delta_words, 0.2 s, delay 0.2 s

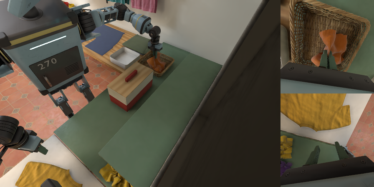R -434 632 192, 0 100 0, -99 0 14, 50. L 135 722 990, 10 99 -8, 79 -13 -60, 3. Base. Camera 817, 1 78 63, 100 -1 0

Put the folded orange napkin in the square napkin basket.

R right 0 L left 15 down 21 away 12 tipnear 1 tipright 1 open 3 B500500500
